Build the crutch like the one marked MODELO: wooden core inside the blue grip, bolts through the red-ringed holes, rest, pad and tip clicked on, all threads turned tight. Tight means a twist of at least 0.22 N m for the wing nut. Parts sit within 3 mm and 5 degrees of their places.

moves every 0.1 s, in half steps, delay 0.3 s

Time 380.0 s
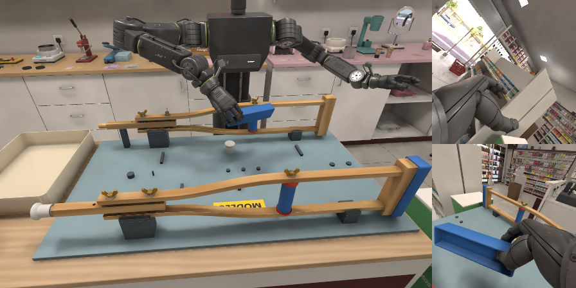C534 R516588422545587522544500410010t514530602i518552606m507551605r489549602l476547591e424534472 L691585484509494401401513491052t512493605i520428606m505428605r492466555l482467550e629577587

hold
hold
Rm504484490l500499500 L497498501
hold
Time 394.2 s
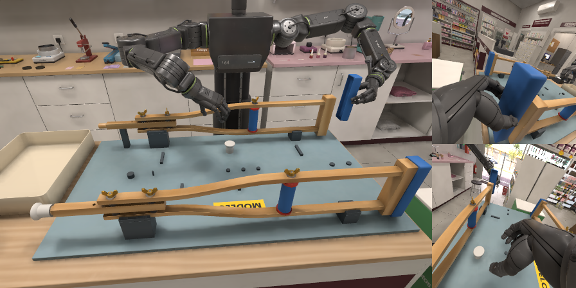C534 R498586424507593537598500482050t513508604i518571605m503571605r490571602l478569593e427547469 L628594465413550495495502600040t514489605i520436605m505437606r491464547l482465543e651534551

L454512498t505445470i498529490
L450500497m499530486
L462496499t505446471i495527491r500500499
Lt507448474i493523492m499528487
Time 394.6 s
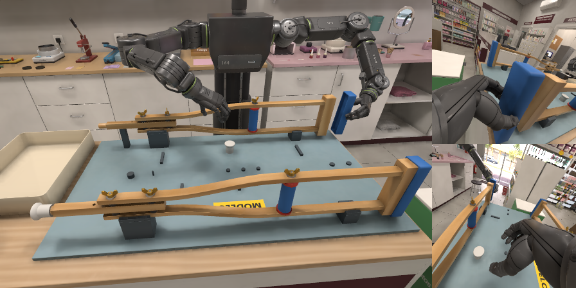C534 R498586424507593537598500482050t513508604i518571605m503571605r490571602l478569593e427547469 L626609465414551495495501600039t515489605i520437605m505437606r491464547l482465543e653541547

Lt508454481i494519494m499524490
Lt507461487i496516496m500520492l500500499
Lt504469492i499513497m502516495r500499499
Lt501475495i499510498m499514496
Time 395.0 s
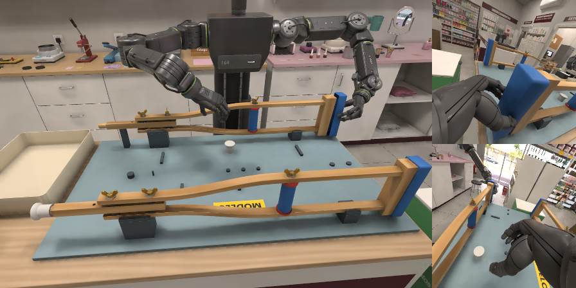C534 R498586424507593537598500482050t513508604i518571605m503571605r490571602l478569593e427547469 L620609465414551495494501600039t510489605i522438605m504437606r491464547l482465543e653541547

Lt500476495m500513496
Lt501471493i499512498m499515495r500501500l500500501
R497500503 L497498501t503458485i498518495m499521492r500501501
Lt506445472i497527491m499529486
